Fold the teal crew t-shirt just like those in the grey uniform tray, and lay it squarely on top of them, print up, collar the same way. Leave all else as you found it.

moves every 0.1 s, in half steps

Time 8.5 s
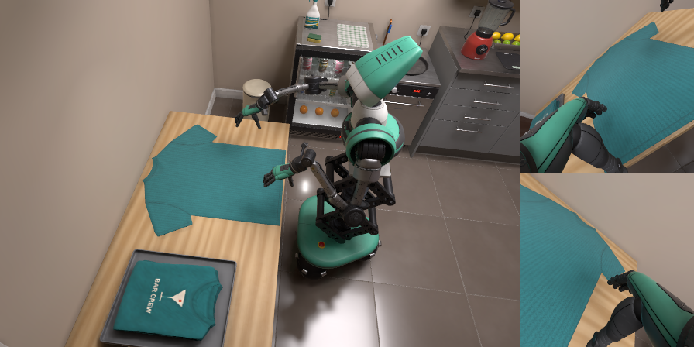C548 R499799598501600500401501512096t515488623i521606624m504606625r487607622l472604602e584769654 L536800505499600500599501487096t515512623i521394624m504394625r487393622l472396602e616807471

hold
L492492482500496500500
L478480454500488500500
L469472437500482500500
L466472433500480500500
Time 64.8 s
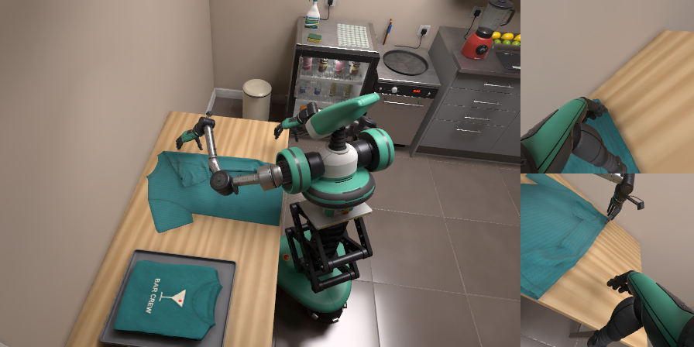C548 R551812594500600500402500518096t515492624i521602625m504603625r487603622l472602604e652795603 L424822581499600500598501480095t515509624i521398626m504398625r487397622l472402605e474795497

R549474571500516500500 L512472501500512498500
R551478571500516500500 L513474499500514500500
R553480572500516500500 L515474499500514500500
R555480574500516500500e548480495 L515476499500514500500
R554482576500516498500e546478494 L514478501500516500500
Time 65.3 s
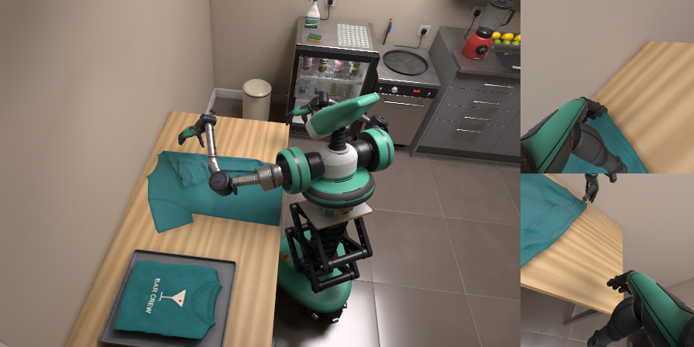C548 R565806614500600500406500533096t515492624i521602625m504603625r487603622l472602604e665791601 L427815581499600500595501468095t515509624i521398626m504398625r487397622l472402605e473792494

R554486576500518498500 L516480502500518500500
R555488574500518500500 L516480500500516498500
R555490574500516500500 L516480500500516498500
R555492574500516500500 L516480502500518500500
R555496574500518500500 L516480502500518500500
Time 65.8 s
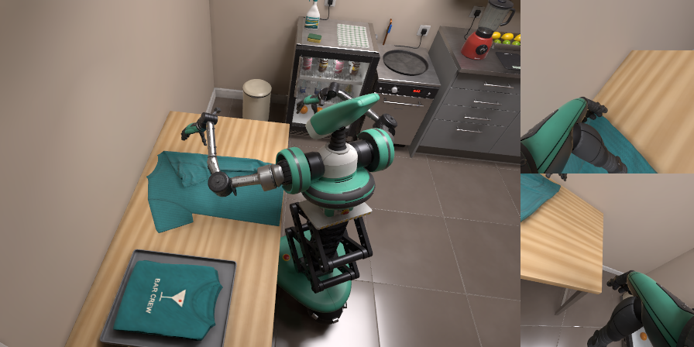C548 R580803634500600499412500548096t515492624i521602625m504603625r487603622l472602604e675788599 L432810582500600500588500452095t515509624i521398626m504398625r487397622l472402605e472790491

R555496574500518498500 L516482500500518500500
R551498571502516499500 L516484500500518500500
R550498569502516500500 L516484500500516500500
R550500567500516500500 L516484500500516500500
R550500567500514500500 L516486500500518498500e498486489
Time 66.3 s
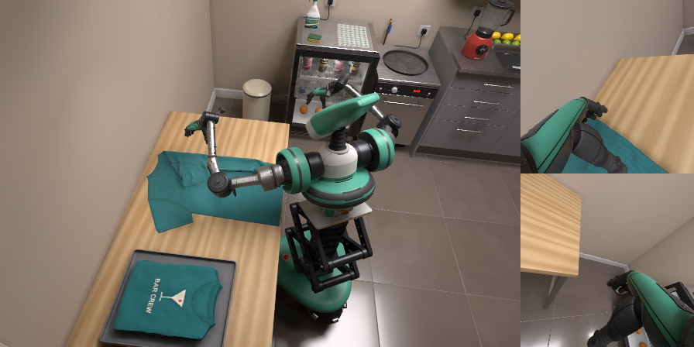C548 R594803653500600499420500560096t515492624i521602625m504603625r487603622l472602604e680786597 L436806582499600500579501439095t515509624i521398626m504398625r487397622l472402605e472787488

R547498564502514500500 L516486500500516498500e498486489
R543498561502514499500 L514486501500516500500e498490491
R542500557500514498500 L514490501500516500500
R539500554500512500500 L514490501500514500500
R537498552502512500500e497488503 L513488499500512500500
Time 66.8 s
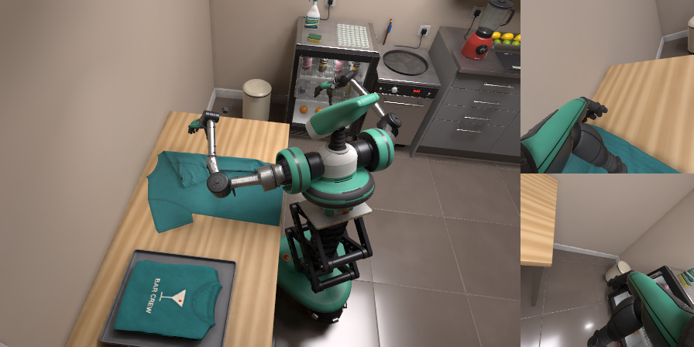C548 R606803669500600499428500570096t515492624i521602625m504603625r487603622l472602604e680785598 L440803582499600500570500428095t515509624i521398626m504398625r487397622l472402605e471784486

R536498547502512500500 L513490499500512500500
R533498545500510500500 L512490501500512498500
R529502542500508500500 L510494500500510498500
R526500537500508498500 L508494500500510500500
R524500530500508498500 L506494499500508500500
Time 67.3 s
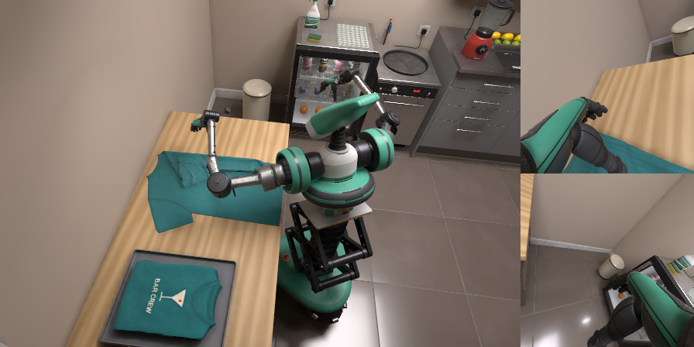C548 R614803681500600499435501576096t515492624i521602625m504603625r487603622l472602604e677783599 L443801582500600500562500421095t515509624i521398626m504398625r487397622l472402605e471783484

R514498518 L504494499500504500500
R504498507502502500500
L500500500
R500500498
hold
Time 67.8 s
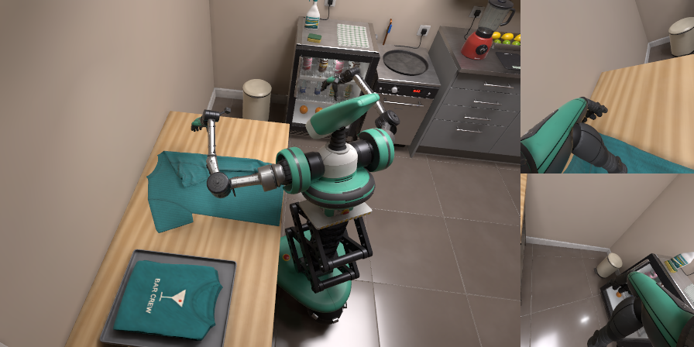C548 R615803682500600500436500577096t515492624i521602625m504603625r487603622l472602604e677782599 L443801582500600500561500421095t515509624i521398626m504398625r487397622l472402605e471783484

L510506502499504498500
L530520511495516495500
L561538522490532490500
L597554535485550484500
L634560543484570482500
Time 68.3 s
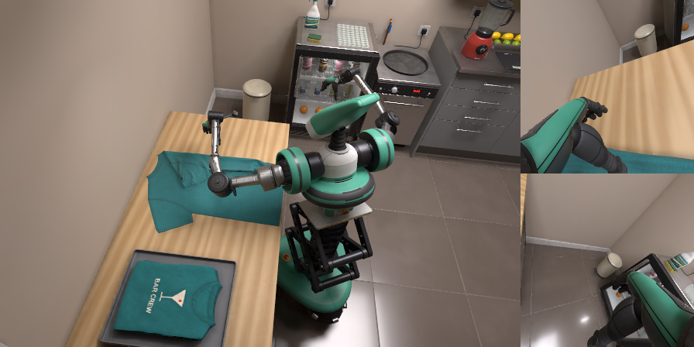C548 R615803682500600500436500577096t515492624i521602625m504603625r487603622l472602604e677782599 L460810588507599490535488407095t515509624i521398626m504398625r487397622l472402605e472788490

L668558547486588482500
L695546545490604481500e522548583
L716530535496618483500e529542595
L727512522502628482500e537536605
L729494504508634483500e547528609
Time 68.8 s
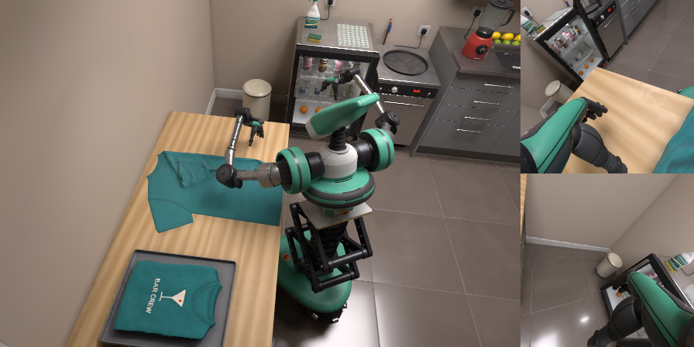C548 R615803682500600500436500577096t515492624i521602625m504603625r487603622l472602604e677782599 L516819596502597478434485426095t515509624i521398626m504398625r487397622l472402605e479801513

L717480484514636485500e553516609
L696472469518632486500e557504601
L670472457518620486500e557498591
L641474450516606485500e554492576
L610478451513590487500e548490560
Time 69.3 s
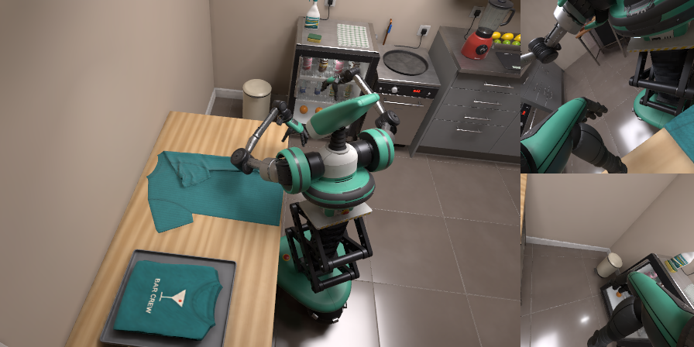C548 R615803682500600500436500577096t515492624i521602625m504603625r487603622l472602604e677783599 L562813587497600495404498527095t515508624i521398626m504398625r487397622l472401605e494802539

L579482459510568490500e539488546
L550490470506546493500e526492529
L522494485501522496500
L505498495500506498500
hold
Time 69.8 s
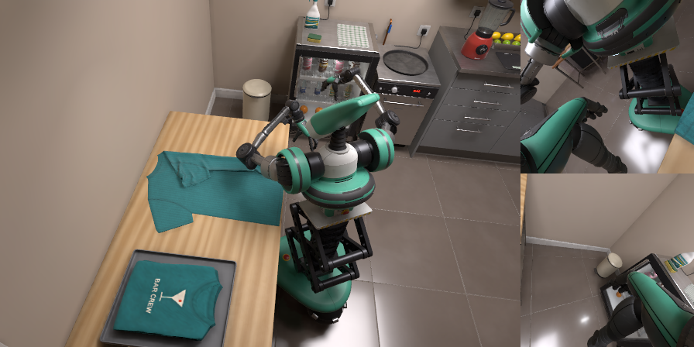C548 R615803682500600500436500577096t515492624i521602625m504603625r487603622l472602604e677782599 L571811582500600500415500553095t515508624i521398626m504398625r487397622l472401605e500800546

hold
hold
L500498500 B500499502
B500499507
B501498513
B501497519
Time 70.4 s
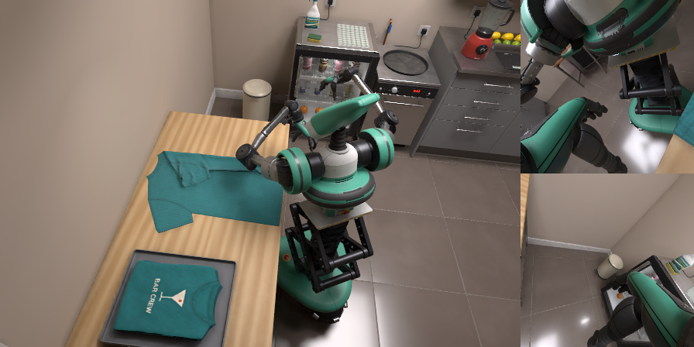C548 R612803683500600500434500575096t515492624i521602625m504603625r487603622l472602604e675783601 L570811582500600500414500551095t515508624i521398626m504398625r487397622l472401605e500800544

B501495524
B501494530
B502494535
B502493540
B502492545
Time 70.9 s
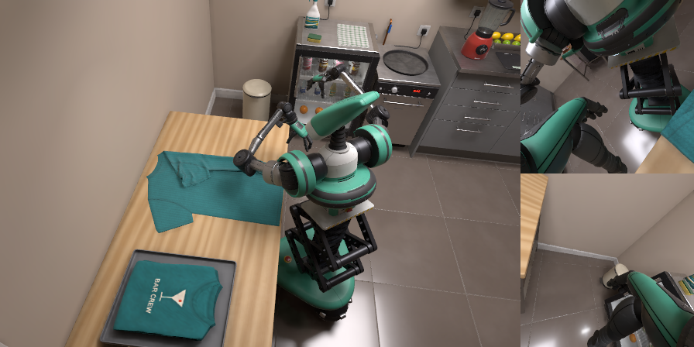C548 R592803685500600500426500567096t515492624i521602625m504603625r487603622l472602604e665782611 L563811579500600500409500541095t515508624i521398626m504398625r487397622l472401605e497800534

B502491550
B503490554
B503489558
B503489563
B503489567
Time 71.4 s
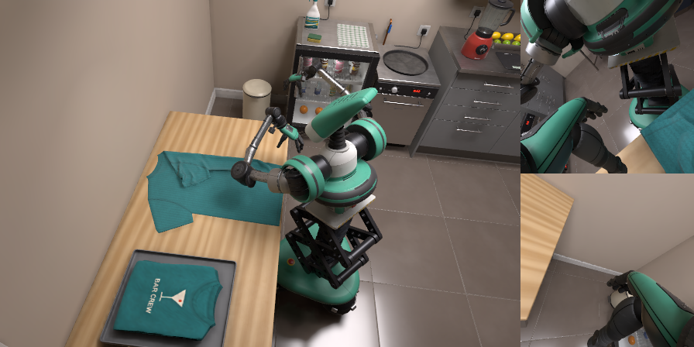C548 R557803682500600500413500550096t515492624i521602625m504603625r487603622l472602604e643782625 L550811573500600500402500521095t515508624i521398626m504398625r487397622l472401605e496800515

B504488570
B504487573
B504486576
B504486578
B504485580
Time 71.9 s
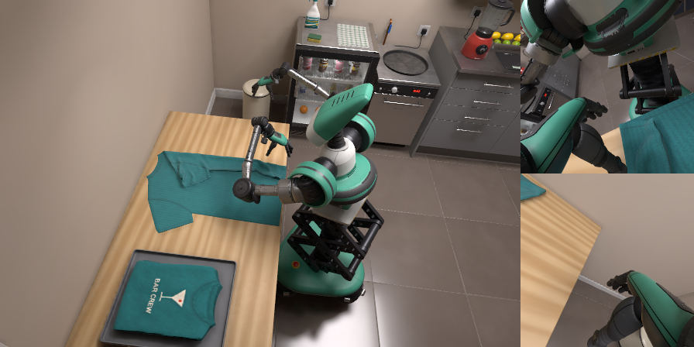C548 R513803668500600500403500524096t515492624i521602625m504603625r487603622l472602604e611782637 L537811561500600500400500493095t515508624i521398626m504398625r487397622l472401605e500800490

B504485583
B504485585
B505485585
B505485585
B505485586
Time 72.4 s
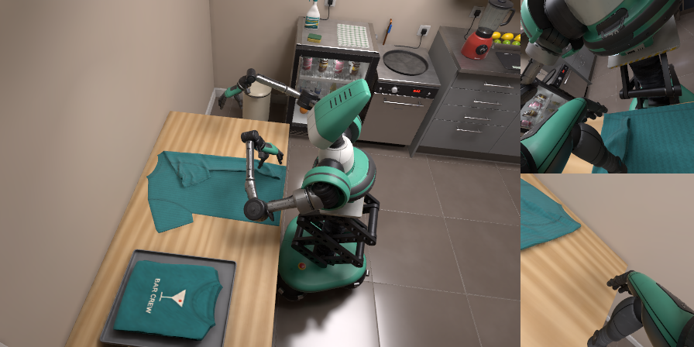C548 R470803637500600500400500493096t515492624i521602625m504603625r487603622l472602604e573782638 L526811543500600500408500462095t515508624i521398626m504398625r487397622l472401605e514800464

B504485587
B504485586
B505485585
B505485584
B504485582
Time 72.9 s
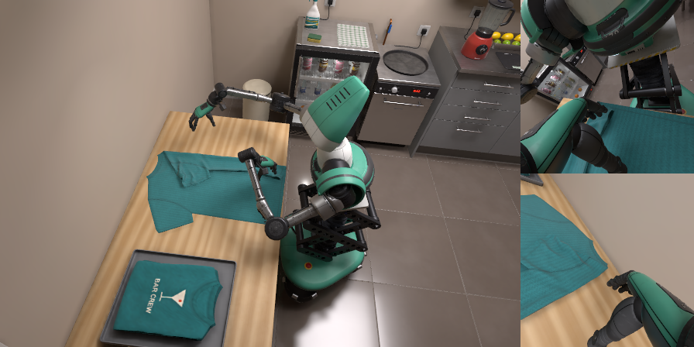C548 R438803593500600500408500461096t515492624i521602625m504603625r487603622l472602604e535782627 L521811521500600500425500434095t515508624i521398626m504398625r487397622l472401605e535800443

B504485580
B504486578
B504487576
B504487573
B504487570
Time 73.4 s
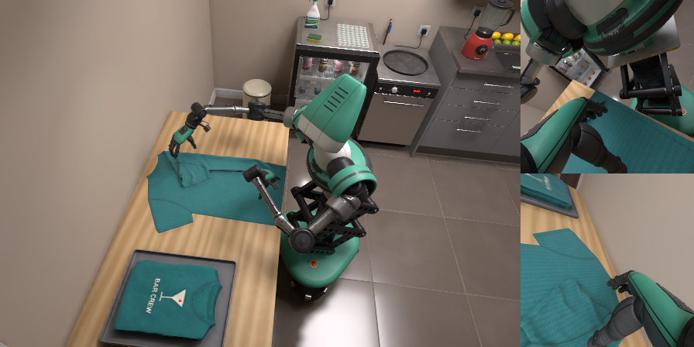C548 R423803546500600500423500436096t515492624i521602625m504603625r487603622l472602604e506782608 L523811502500600500447500415095t515508624i521398626m504398625r487397622l472401605e559800431

B503488566
B503489562
B503490558
B503491554
B502491550
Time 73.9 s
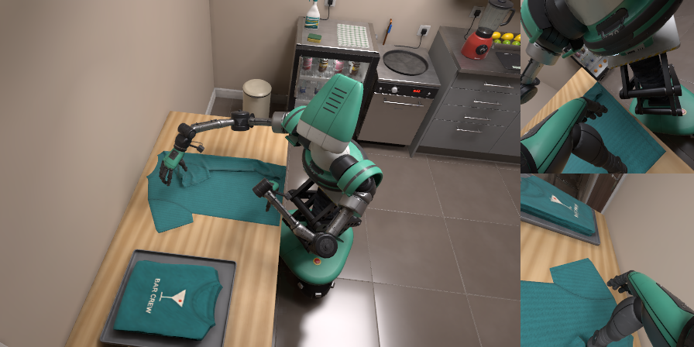C548 R420803508500600500440500420096t515492624i521602625m504603625r487603622l472602604e487782587 L528811488500600500468500405095t515508624i521398626m504398625r487397622l472401605e579800427

B502492545
B502493540
B502494534
B501494529
B501496523
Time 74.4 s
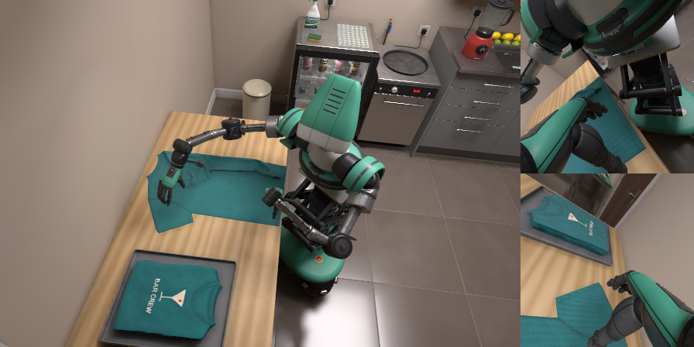C548 R423803484500600500452500412096t515492624i521602625m504603625r487603622l472602604e478782572 L533811480500600500482500402095t515508624i521398626m504398625r487397622l472401605e592800427

B501497518
B500498513
B500498507
hold
hold
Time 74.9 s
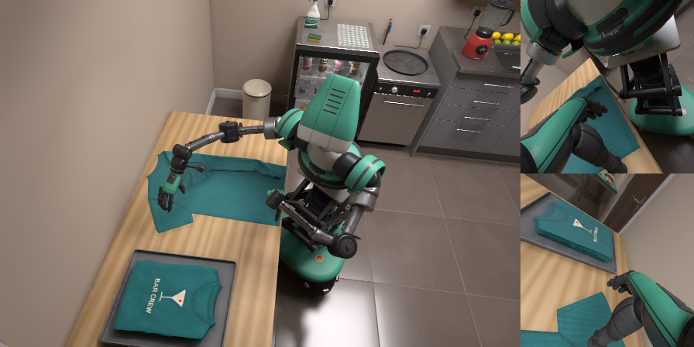C548 R425803478500600500456500410096t515492624i521602625m504603625r487603622l472602604e476782567 L535810478500600500486500401095t515509624i521398626m504398625r487397622l472401605e596800427

hold
hold
R499500498t500503500m500497500r500499500 L502502500t500498500m500502500r500502500l500503502
R495504497t500508500i500494500m500491500r500493500l500496502 L500506502t500492500i500505500m500507500r500508500l500508503e506492493
R493506494t500512500i500490500m500487501r500489500l501493503 L500510502t500488500i500510500m500512500r500512500l500511503e509486490
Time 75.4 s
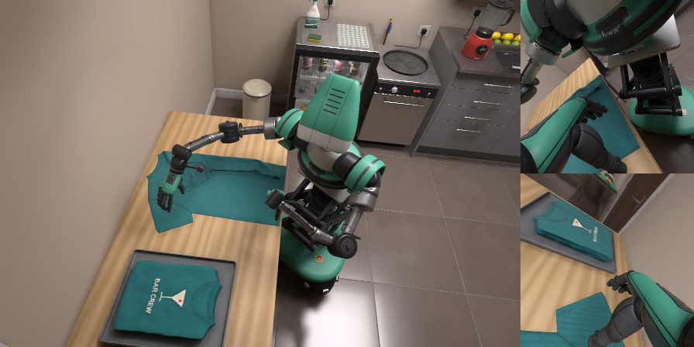C548 R424804477500600500456500410089t515495624i521600626m504599625r487601622l472601604e476783567 L534811478500600500486500401090t515505625i521400626m504400625r487400622l473405607e596799427

R491508494t500512500i500490500m500487501r500489500l501493503 L500512500t500488500m500512500r500512500l500508502e508490492
R492510492500498500500t500512500i500491499m500488500r500489500l500494503 L502512500t500489500i500505498m500512500r500512500l500509501e507498496
R492512492t500513500i500490500m500488500r500489500l500492503 L502512500t500488500i500506499m500512500r500512500l500512500
R490514491t500513500i501489500m500488500r500489500l500488502 L500514502t500488500i500510500m500512500r500512500l500512500
R488516491t500511500i501488500m500488500r500488500l500486501 L500516502t500489500i500512500m500512500r500512500l500505500
